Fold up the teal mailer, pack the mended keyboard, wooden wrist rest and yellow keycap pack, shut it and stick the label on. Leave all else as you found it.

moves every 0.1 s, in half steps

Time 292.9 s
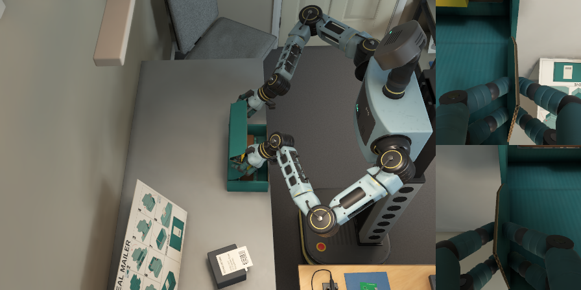C556 R511854529431573505494500400000t518487628i519500626m481504627r481491631e584795591 L509854465431572500501500400000t518511628i519497626m481496626r481509631e575821394

R515502469499512513500i500482488m500486492r500531480 L519502526500488512500t500491497m500514492r500469480
R526510481501502524500t500512495i500481487m500490494r500534478 L530510516501498522500m500511493r500467479
R541522488503498537500t500511495i500480486m500492495 L543520510501502536500
R551530490504496547500 L551530509501504548500m500510494r500466478
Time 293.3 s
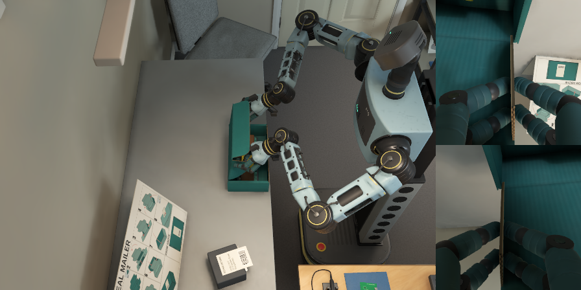C556 R513855527425565509487499401000t518487628i519501627m481500625r481487632e582798590 L511855466424565495508501400000t518511628i519497627m481498625r481512632e575824396

R556538490504496554500e508556495 L557540507501504555500
R556546490503496559500m500493496r500536476e504564486 L558546506499506558500
R553552491502496560500e500572477 L553552505501506559500i500519488
R549556490502496560500e499578468 L549558505501506559500
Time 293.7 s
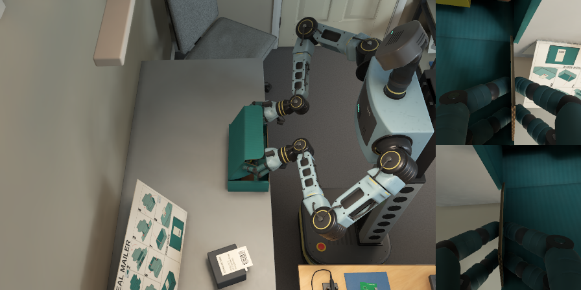C556 R521861527409539510487496401000t518487628i519500627m481501626r481487632e584807589 L519860466408539495507504400000t518511628i519497627m481498626r481511632e581830394

R543558492503496556500e497578460 L542558505500504557500
R537554490503496552500t500511496i500479485m500494497r500536476e502580459 L535556505499504551500r500466477
R527544491503496540500e508568468 L527546505499504539500
R518530490503496525500e513552480 L517532506499504525500t500492497m500509495
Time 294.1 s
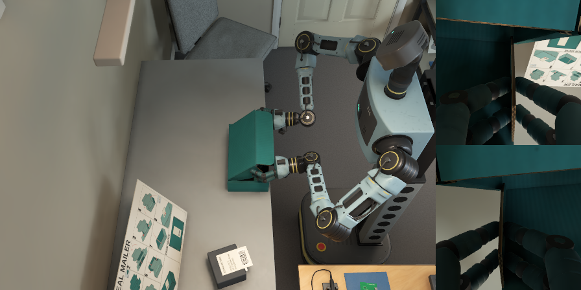C556 R527868526401511510489493401000t518487629i519501627m481501626r481487632e584819584 L525867466401511496505507400000t518511628i519497627m481498626r481511631e586837396

R511516490503498514500 L510518506
Rm500495497r500537475
Li500519487r500465477
Rt500510496i500478484m500495498 Lr500465476
